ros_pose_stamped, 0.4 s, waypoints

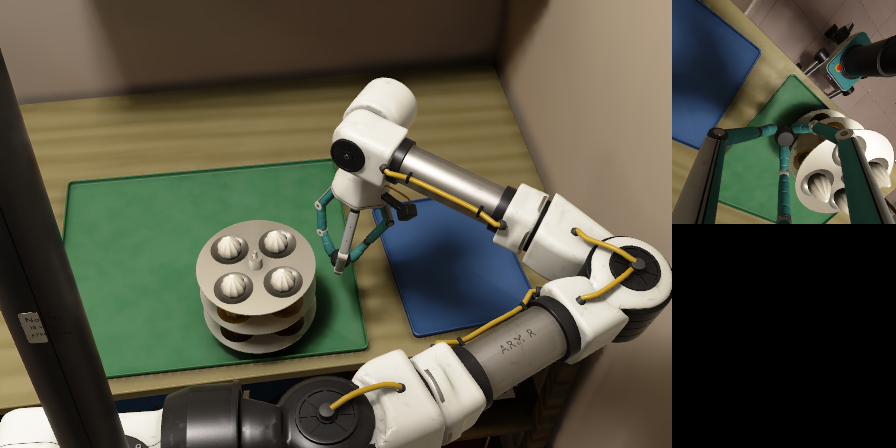R 475 -261 128, -4 17 -98, -24 96 18, 25, tips 0 -18 199, 17 9 199, -17 10 199. Base. Camera -328 -182 1164, 64 -6 -76, -8 -100 1
pose: {position: {x: 0.4755, y: -0.2612, z: 0.1285}, orientation: {x: 0.121, y: -0.989, z: -0.088, w: 0.007}}
gripper: {position: 0.0246}
thumb: {thumb_x: 0.0000, thumb_y: -0.0180, thumb_z: 0.1985}
index: {index_x: 0.0167, index_y: 0.0093, index_z: 0.1995}
middle: {middle_x: -0.0165, middle_y: 0.0095, middle_z: 0.1992}
base: {forward: 0.0000, left: 0.0000, turn_left: 0.000}

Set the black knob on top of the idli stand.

pose: {position: {x: 0.4647, y: -0.2003, z: 0.2075}, orientation: {x: 0.293, y: -0.952, z: -0.083, w: 0.026}}
gripper: {position: 0.0100}
thumb: {thumb_x: 0.0000, thumb_y: -0.0031, thumb_z: 0.1942}
index: {index_x: -0.0053, index_y: -0.0017, index_z: 0.1904}
middle: {middle_x: 0.0038, middle_y: -0.0018, middle_z: 0.1911}
base: {forward: 0.0000, left: -0.0001, turn_left: 0.000}
